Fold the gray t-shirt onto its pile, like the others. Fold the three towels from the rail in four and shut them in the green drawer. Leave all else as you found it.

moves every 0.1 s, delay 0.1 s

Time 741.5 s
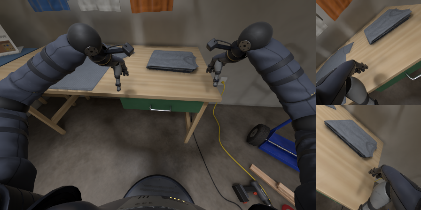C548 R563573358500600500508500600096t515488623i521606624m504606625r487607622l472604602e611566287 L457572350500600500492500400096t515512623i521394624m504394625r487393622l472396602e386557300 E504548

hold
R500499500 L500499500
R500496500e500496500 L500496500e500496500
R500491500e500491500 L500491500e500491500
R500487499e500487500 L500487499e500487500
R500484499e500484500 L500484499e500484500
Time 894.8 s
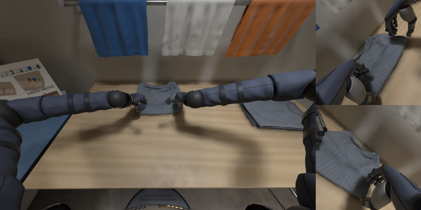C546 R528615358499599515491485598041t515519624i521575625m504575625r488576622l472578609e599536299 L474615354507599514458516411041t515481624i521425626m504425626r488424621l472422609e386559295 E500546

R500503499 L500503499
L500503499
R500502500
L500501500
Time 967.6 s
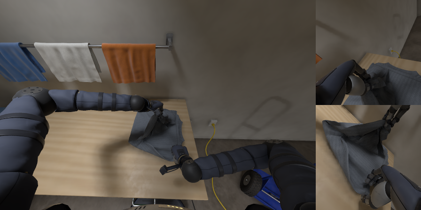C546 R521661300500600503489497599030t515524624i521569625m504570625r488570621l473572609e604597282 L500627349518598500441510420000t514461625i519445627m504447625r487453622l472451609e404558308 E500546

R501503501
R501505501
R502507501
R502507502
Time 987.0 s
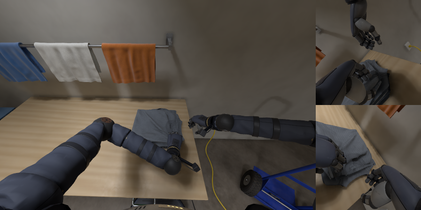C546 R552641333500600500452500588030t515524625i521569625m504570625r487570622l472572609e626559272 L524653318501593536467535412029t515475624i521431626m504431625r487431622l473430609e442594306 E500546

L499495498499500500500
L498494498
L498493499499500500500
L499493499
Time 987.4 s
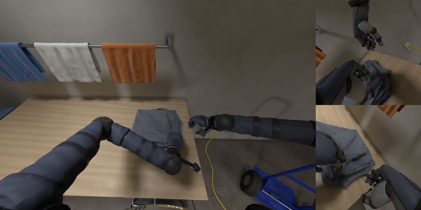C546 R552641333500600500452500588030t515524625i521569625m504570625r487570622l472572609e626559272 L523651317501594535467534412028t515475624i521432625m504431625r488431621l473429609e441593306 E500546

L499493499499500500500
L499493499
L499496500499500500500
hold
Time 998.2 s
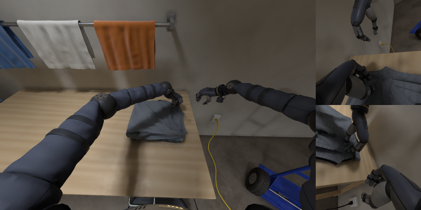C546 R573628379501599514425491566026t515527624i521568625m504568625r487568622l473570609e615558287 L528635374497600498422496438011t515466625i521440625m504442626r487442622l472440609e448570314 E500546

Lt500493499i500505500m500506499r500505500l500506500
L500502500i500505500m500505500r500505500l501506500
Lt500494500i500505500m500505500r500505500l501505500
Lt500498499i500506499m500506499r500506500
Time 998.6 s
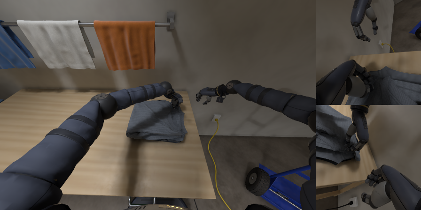C546 R573628379501599514425491566026t515527624i521568625m504568625r487568622l473570609e615558287 L528635374497600498422496438002t515463625i521444626m504447626r487448622l472448609e448570314 E500546

Li500507499m500506499
L499502500i500508498
Lt501490497i499504498m501503498
Lt502477493i498509496m501505497
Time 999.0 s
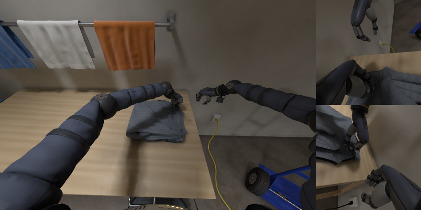C546 R573628379501599514425491566026t515527624i521568625m504568625r487568622l473570609e615558287 L528635374497600498422496438001t515465625i522448626m503450627r487453622l473451609e448570314 E500546

Lt504466486i498514493m501509495
Lt505463482i498518491m501511494
hold
hold
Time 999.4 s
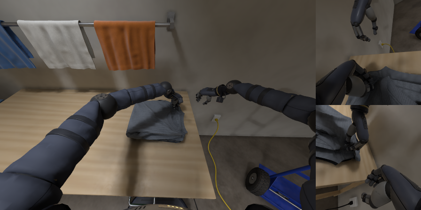C546 R573628379501599514425491566026t515527624i521568625m504568625r487568622l473570609e615558287 L528635374497600498422496438000t515462625i522447626m503449627r487452622l473451609e448570314 E500546

hold
Li495519492
hold
hold
R500500500 L500502500t504464483i498520491
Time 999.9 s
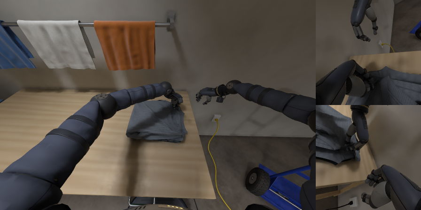C546 R573628379501599514425491566026t515527624i521568625m504568625r487568622l473570609e615558287 L528635374497600498422496438000t515462625i522447626m503449627r487452622l473451609e448570314 E500546

Lm502512494
hold
hold
Lt504464482m498513493
hold
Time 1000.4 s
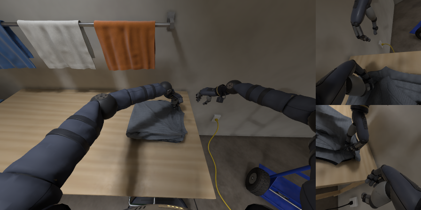C546 R573628379501599514425491566026t515527624i521568625m504568625r487568622l473570609e615558287 L528635374497600498422496438000t516461625i520447626m508448627r487453622l473451609e448570314 E500546

L499502500
hold
hold
L499499500
L498496500
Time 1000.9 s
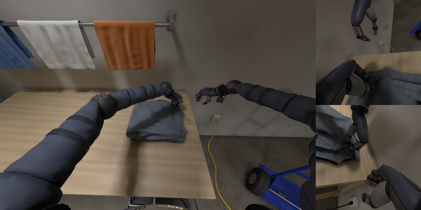C546 R573628379501599514425491566026t515527624i521568625m504568625r487568622l473570609e615558287 L528635374497600498422496438000t515461625i520447626m505448627r487453622l473451609e448570314 E500546

L498493500
L499491500
L499490499499500500500
L498490499
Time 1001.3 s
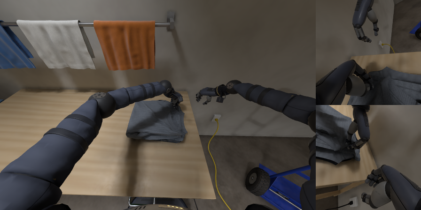C546 R573628379501599514425492566026t515527624i521568625m504568625r487568622l473570609e615558287 L528633374497600498422496438000t515461625i520446626m505448627r487453622l473451609e447569315 E500546

L498491499
L499491500
L499492500
L499493499
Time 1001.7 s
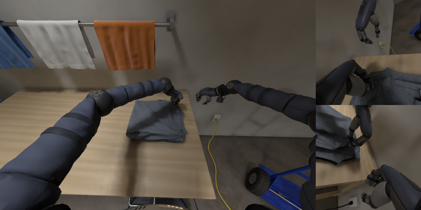C546 R573628379501599514425491566026t515527624i521568625m504568625r487568622l473570609e615558287 L527629374497600497422495438000t515461625i520446626m505448627r487453622l473451609e445567315 E500546

L499496499
hold
hold
hold
R495500503500498500500 L498497499
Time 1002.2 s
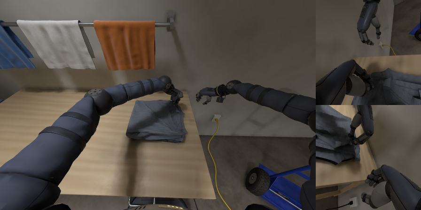C546 R573628379501599514425491566026t515527624i521568625m504568625r487568622l473570609e615558287 L527627374497600497422495438000t515461625i520446626m505448627r487453622l473451609e445566315 E500546

R490500507500497500500 L496494499
R488500509500497500500 L495492499
R487500509500497499500 L494491498
R486501509500496499500 L494490497
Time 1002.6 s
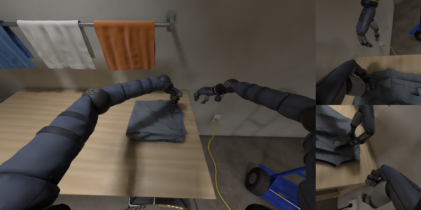C546 R570628382500599513423491563026t515527624i521568625m504568625r487568622l473570609e612559290 L525625373497600497422495438000t515461625i520446626m505448627r487453622l473451609e443565315 E500546

R484501510501495500500 L493491497
R483501510501495500500 L493491497500501500500
R482501509500496499500 L492491497
R481502508500496499500 L491491497
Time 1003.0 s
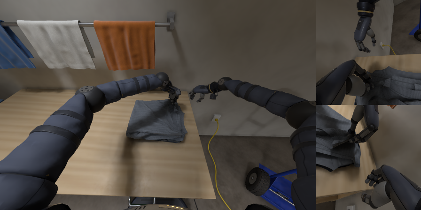C546 R563628386500599514419492558026t515527624i521568625m504568625r487568622l473570609e607561295 L522621372497600497422496438000t515461625i520446626m505448627r487453622l473451609e438563316 E500546

R480502508500495499500e484501511 L491492497501501500500
R479502507500495499500e483500512 L491492497501502499500e487493500
R479502507500496499500 L490493496500502499500
R480503506500497499500 L489493496500502499500
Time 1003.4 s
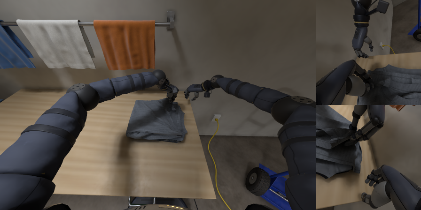C546 R554629390500599514415493552026t515527624i521568625m504568625r487568622l473570609e600562301 L519617371497600498420497440000t515461625i520446626m505448627r487453622l473451609e433560316 E500546

R480504505500497499500 L490494495500503499500
R481504505501496499500 L491494496501503499500
R482504504501496499500 L491495496
R483504503500497499500 L491496496500502499500
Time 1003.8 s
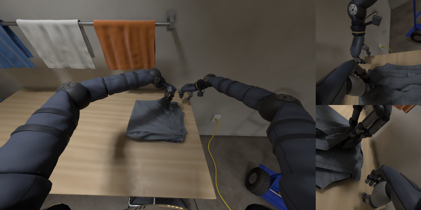C546 R546630392501599514412494548026t515527624i521568625m504568625r487568622l473570609e593563305 L514614369499600499418498442000t515461625i520446626m505448627r487453622l473451609e427558315 E500546

R484504502500498499500 L491497496500502499500
R485504502500498499500 L492498496
R487503501500498500500 L493498497501501500500
R493501501
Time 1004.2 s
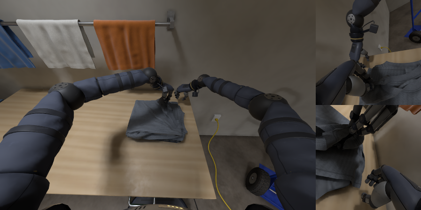C546 R539632393502599514410496544026t515527624i521568625m504568625r487568622l473570609e587565307 L511612368500600500417500444000t515461625i520446626m505448627r487453622l473451609e422558314 E500546

R498500500500499500500 L499499500500501500500
L500500500
hold
hold
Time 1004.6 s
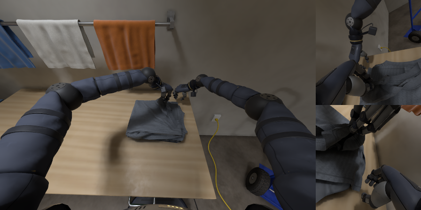C546 R537632394502599514410496542026t515527624i521568625m504568625r487568622l473570609e585566308 L510612367500600500416500445000t515461625i520446626m505448627r487453622l473451609e421558314 E500546

hold
R499503501
R498506502
R496507503
R495508503
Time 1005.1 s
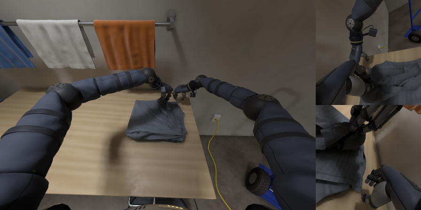C546 R536634394502599514410496542026t515527624i521568625m504568625r487568622l473570609e584567308 L510612367500600500416500445000t515461625i520446626m505448627r487453622l473451609e421558314 E500546

R495509502
R496509502e492502502
R495509502500501500500
R494509501
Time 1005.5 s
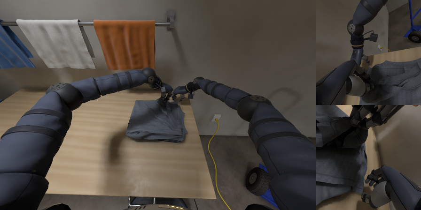C546 R534638395502599514410496543026t515527624i521568625m504568625r487568622l473570609e580569309 L510612367500600500416500445000t515461625i520446626m505448627r487453622l473451609e421558314 E500546

R495510500
R495509500
R496508500
R497506500
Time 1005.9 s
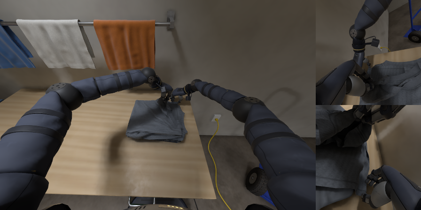C546 R532642396502599514410496543026t515527624i521568625m504568625r487568622l473570609e577571310 L510612367500600500416500445000t515461625i520446626m505448627r487453622l473451609e421558314 E500546

R498503500
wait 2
R500500500
R500501500
R500502500
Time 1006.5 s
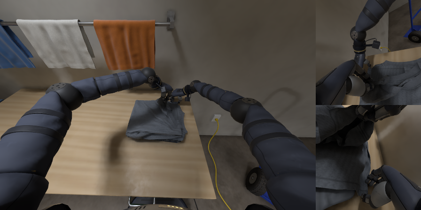C546 R531643396502599514410496543026t515527624i521568625m504568625r487568622l473570609e576572310 L510612367500600500416500445000t515461625i520446626m505448627r487453622l473451609e421558314 E500546

R500503500
R500503500
R500503500
R501503500
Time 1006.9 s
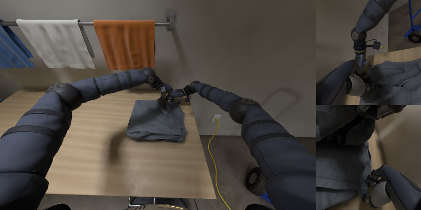C546 R531645396502599514410496543026t515527624i521568625m504568625r487568622l473570609e575573310 L510612367500600500416500445000t515461625i520446626m505448627r487453622l473451609e421558314 E500546

R501504500
Ri500499500
Rt500499501
hold
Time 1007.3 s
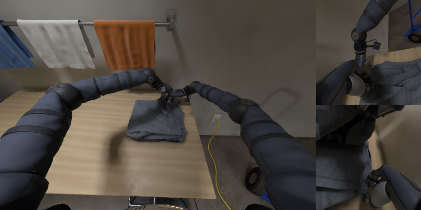C546 R531645396502599514410496543025t515527624i521567625m504568625r487568622l473570609e575574310 L510612368500600500416500445000t515461625i520446626m505448627r487453622l473451609e421558314 E500546

Rt499498501
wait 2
Rt500505500i500495500m500495500r500494500l500495500
hold
Ri500495500m500495500r500494500
Rt500505500i500495500m500495500r500494500l500495500
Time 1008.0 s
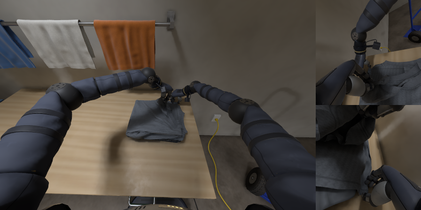C546 R531645396502599514410496543018t515530625i521563625m504563625r487563622l473566609e575573310 L510612368500600500416500445000t515461625i520446626m505448627r487453622l473451609e421558314 E500546

Rt500505500i500495500m500495500r500494500l500495500
Rt500505500i500494500m500495500r500494500l500495500
R500505500t501506500i500494500m500495500r500494500l500495500
Rt501506500i500494500m500495500r500494500l500495500
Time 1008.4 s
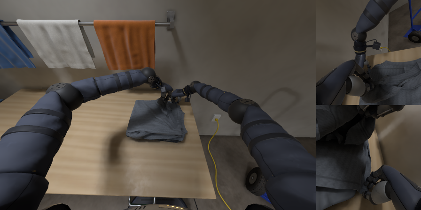C546 R531645396502599514410496543009t514534625i521558626m504558625r487556622l473560609e575573310 L510612368500600500416500445000t515461625i520446626m505448627r487453622l473451609e421558314 E500546

Rt501506500i500493500m500495500r500494499l500495500
Rt501507500i500492499m500495500r500494499l500495500
R501505499500500499500t500508500i500491498m500494500l500495500
Rt500507499m500493499r500497500l500495500
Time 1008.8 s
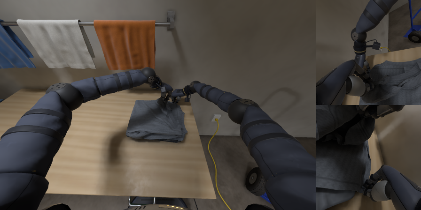C546 R531645396502599514410495543000t515538626i521553627m504554627r487549621l472554609e575574310 L510612368500600500416500445000t515461625i520446626m505448627r487453622l473451609e421558314 E500546

R502506499t501510497i499492498m500495498l500496500
R502506500t502525491i498485494m501492496
R502505500t504536484i497480491m501491495
R501505500t505539482i497478490m501490495
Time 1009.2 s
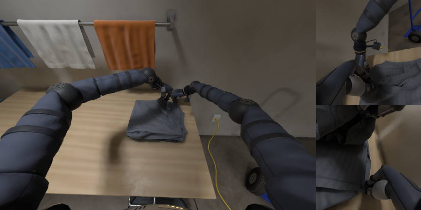C546 R531645396502599514410496543000t513542625i522550626m504548625r487547621l472549609e575573310 L510612368500600500416500445000t515461625i520446626m505448627r487453622l473451609e421558314 E500546

Ri497483491
R500504499m502490495
hold
hold
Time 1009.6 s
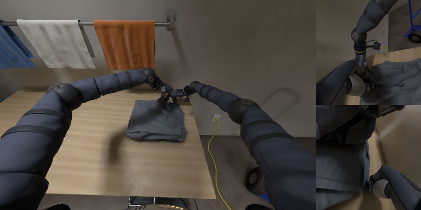C546 R531645396502599514410496543000t512550623i521546624m503549626r487547621l472549609e575574310 L510612368500600500416500445000t515461625i520446626m505448627r487453622l473451609e421558314 E500546

R501505500m502489494
hold
R500505499i497484492
hold
